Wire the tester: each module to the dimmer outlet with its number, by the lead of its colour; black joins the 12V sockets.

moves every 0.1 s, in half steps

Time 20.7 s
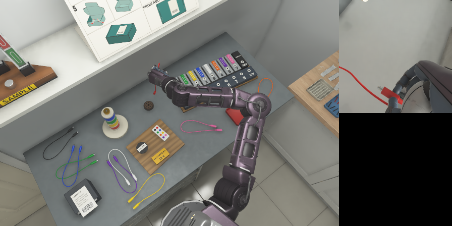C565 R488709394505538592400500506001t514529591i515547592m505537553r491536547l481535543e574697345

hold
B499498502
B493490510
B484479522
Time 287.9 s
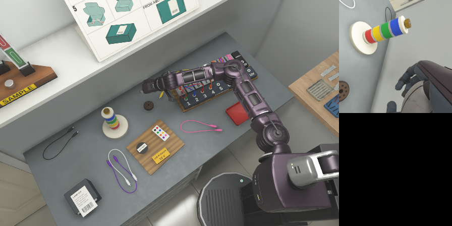C565 R471765401491588546402500480012t514522591i514557591m505536562r492533556l482533550e564718395

B509502527
B505501514
hold
hold
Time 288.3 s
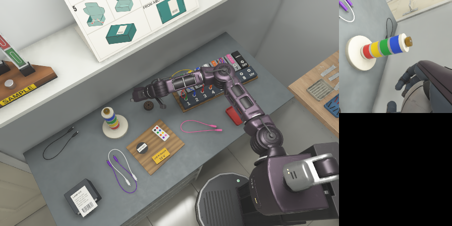C565 R463765393489588546403500475012t514522591i514557591m505536562r492533556l482533550e556718391

hold
hold
hold
R504498502495506499500
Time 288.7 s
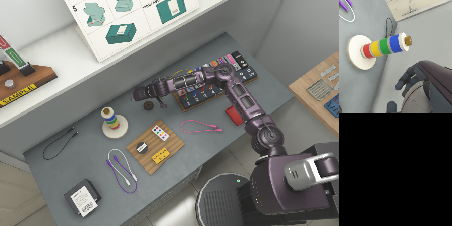C565 R463765393489588546403500475012t514522591i514557591m505536562r492533556l482533550e556718391

R509496511487514498500
R522494534476526498500
R537496555466536497500
R556508583459542496500
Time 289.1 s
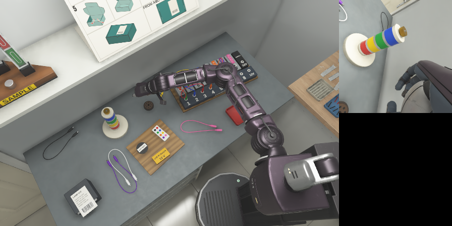C565 R466765397494593537401499486012t514522591i514557591m505536562r492533556l482533550e558718392

R568524601455546498500
R575548613457544502500
R576568611459542505500
R569592599463540508500
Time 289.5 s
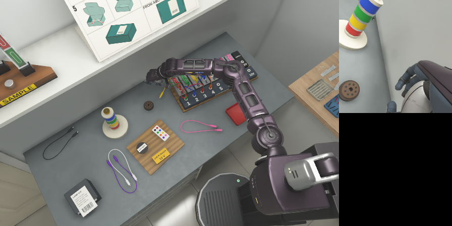C565 R480773417501600507402500518012t514522591i514557591m505536562r492533556l482533550e567720395

R558608584466538509500
R543622561469536511500
R530624543474532511500
R519602524482524508500
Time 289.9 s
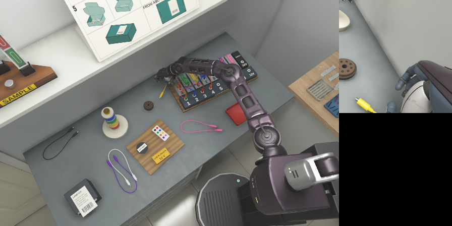C565 R489795430494599486408500540012t514522591i514557591m505536562r492533556l482533550e565726394

R512570512490516506500
R505534501495508503500
hold
hold
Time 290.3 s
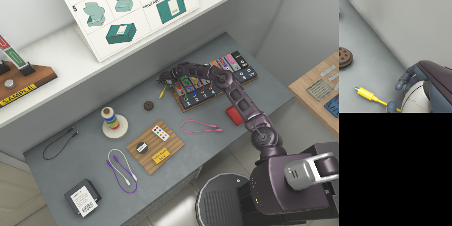C565 R490804432490598481411500546012t514522591i514557591m505536562r492533556l482533550e562732392

hold
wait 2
R500498496
R499496494
hold
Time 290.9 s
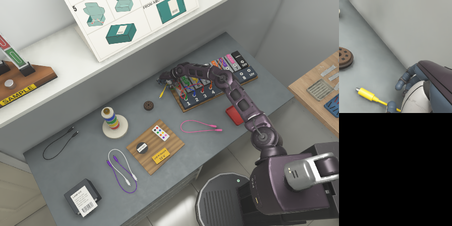C565 R490804432491598481411500546012t514522591i514557591m505536562r492533556l482533550e561732392

hold
hold
R493512483497498502500
R486528469495496503500
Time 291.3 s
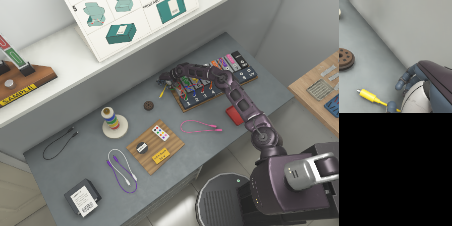C565 R489805430490597480411500546012t514522591i514557591m505536562r492533556l482533550e561732392

R481546460493496504500
R482550462493496504500
R489544474e482550478
R496532486
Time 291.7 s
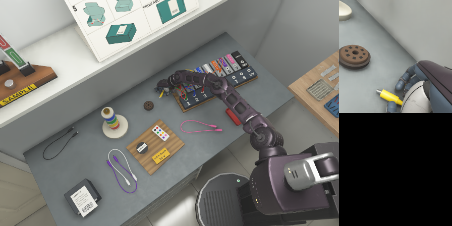C565 R486814425489596476410500544012t514522591i514557591m505536562r492533556l482533550e557740389

R502516496
hold
hold
hold
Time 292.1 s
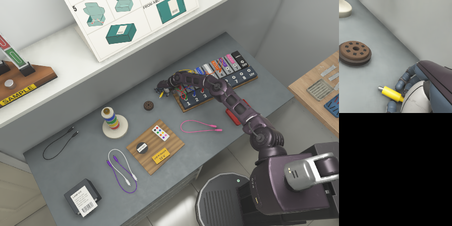C565 R486816425489596476410500544012t514522591i514557591m505536562r492533556l482533550e557743387

Rt501505499i501495500
hold
Ri500495500
Rt500502500i500495500
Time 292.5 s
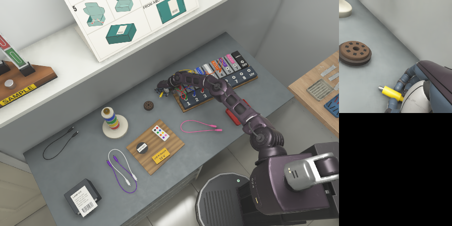C565 R486816425489596476410500544005t515527590i515551591m505536562r492533556l482533550e557742387

Ri500495500
Rt500496500i501495500
Rt500499499i500499499
Rt501503498i501498498m500500498r500501498l500500499
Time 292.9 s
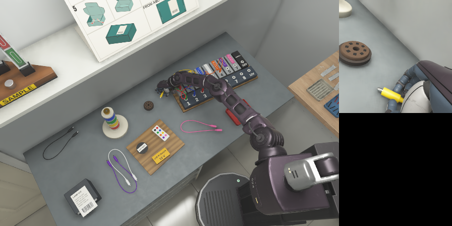C565 R486816425489596476410500544005t515525590i515548591m505536562r492533555l482533550e557742387

Rt501508497i501497497m500500497r500500497l500500498
Rt501506498
Rt500506498i500495498m500500497r500500498l500500498
Rm500500497r500500498l501500498
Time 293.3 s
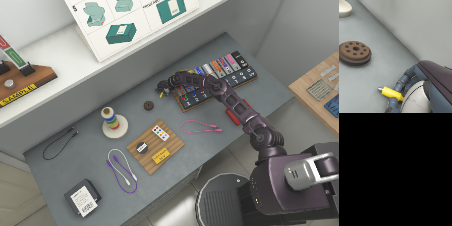C565 R486816425489596476410500544002t515528589i516548591m506536559r492533553l482533547e557742387

R502496496i501494498r500500498
R502490496t501506498m500500497r500500498l500500498
R502486496
R501482497i501494497m500500497r500500498l500500498
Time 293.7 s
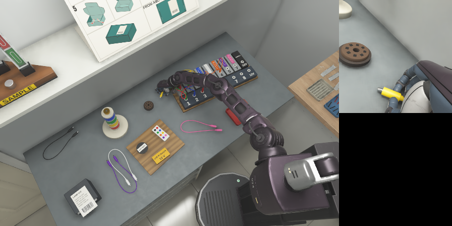C565 R486814425489597476410500544002t515528590i516548591m506536555r492533550l482533545e558741388

R501484497
hold
Rm500501499r500501499l500501499
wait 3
Rr499501499l500501499
hold
hold
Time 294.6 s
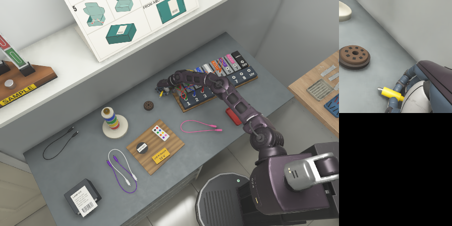C565 R486813425489596476410500544002t515528590i516548591m506537553r491535547l482535542e558740389

R502494496
R502480496r500501499e503490498
R502460499e502472499
R503446498e503454501
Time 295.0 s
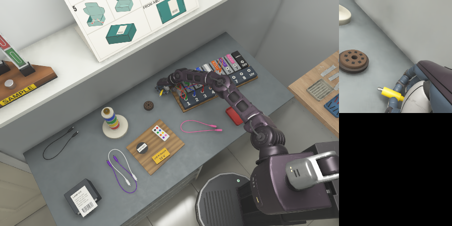C565 R486809425489596476410500544002t515528590i516548591m506537553r491536547l482535542e559737389

R502442496e502448503
R501444495e503450501
R500454496e495458496
R501468497e490472492
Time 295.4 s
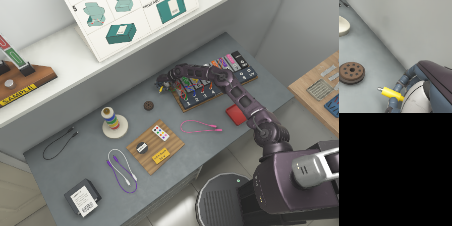C565 R486799425489597476410500544002t515528590i516548591m506537553r491536547l482535542e560727390

hold
hold
hold
hold
hold
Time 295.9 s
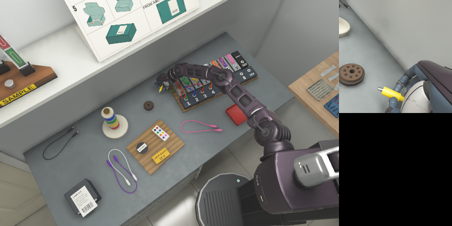C565 R486798425489596476410500544002t515528590i516548591m506537553r491536547l482535542e559726389

R500476496
R500452496502500499500t502512494i502488493m500500501r500500501l500499501
R497408495506496499500t503520488i504481486
R495378491511490496500t504524484i505478482
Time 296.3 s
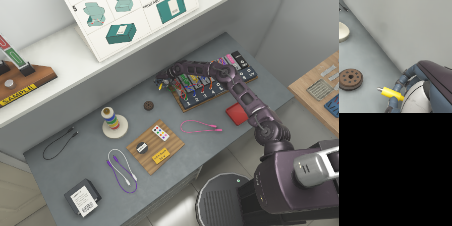C565 R486791425489597478410500543001t515529589i517547591m506537554r491536547l481535543e562720392

R489358485519480493500
R484360481529472490500m500500499
R476378479541464487500r500501499l500501500
R473404478549460488500
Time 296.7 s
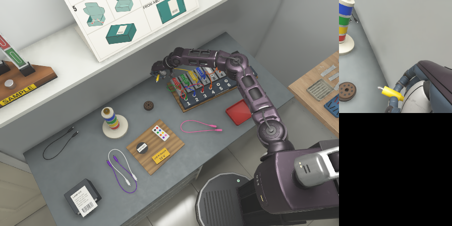C565 R483765423497600494404499528000t515529589i516547591m506537553r491536548l481535543e567708395

R471430478550456490500
R472452477552456493500
R474470476552456498500
R477484476549458501500
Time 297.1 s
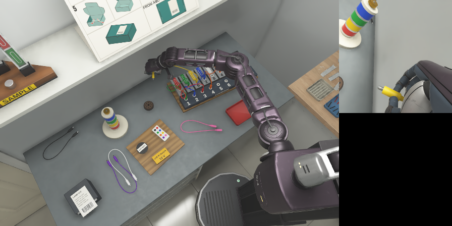C565 R478756420500597522400499503000t515530589i516547591m506537553r491537547l481535543e566707395

R483496482538466501500
R488502488524478502500
hold
R499500494
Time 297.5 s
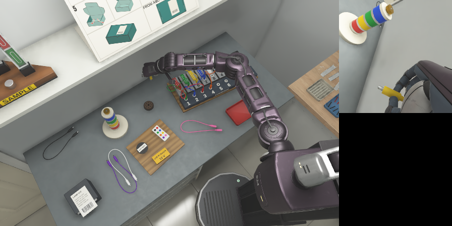C565 R475755418492590543401500483000t515530589i516547591m506537553r491537547l481535543e566707395

hold
R502500496500500500500
hold
B498501497
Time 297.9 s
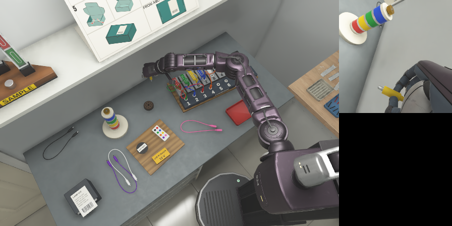C565 R475755418492590543401500483000t515530589i516547591m506537553r491537547l481535543e566707395

R501498497 B494504486
B487508471
B481513456
B475517444
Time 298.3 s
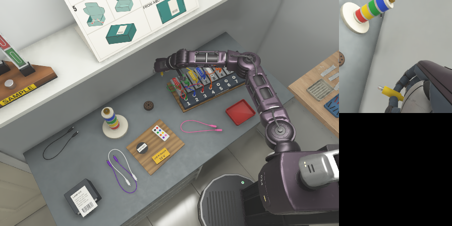C565 R493755427497590544400500492000t515530589i516547591m506537553r491537547l481535543e579707395

B471521433
B468523426
B467524423
B466524423
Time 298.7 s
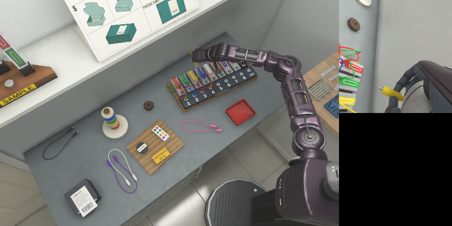C565 R540755439505590544401500513000t515530589i516547591m506537553r491537547l481535543e615707391

B468522427
B471520433
R497500499502500499500 B475518442
B481514455
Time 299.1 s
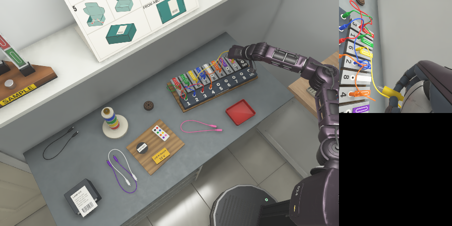C565 R582754441513590543405500530000t515530589i516547591m506537553r491537547l481535543e648707380

B487509469
B494504486
hold
hold
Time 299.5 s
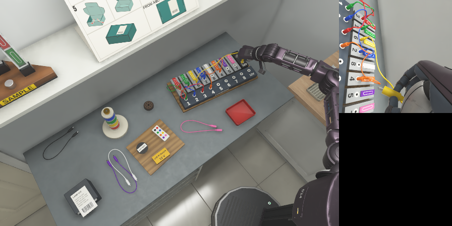C565 R590755441515589542406500534000t515530589i516547591m506537553r491537547l481535543e657707375

hold
hold
hold
hold
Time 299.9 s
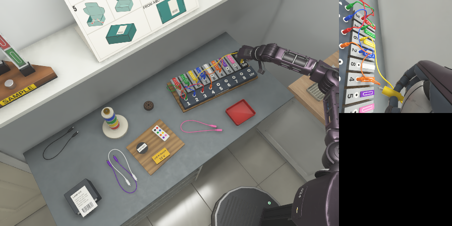C565 R590755441515589542406500534000t515530589i516547591m506537553r491537547l481535543e657707375

hold
hold
R498498497506494499500
R495496496514488496500
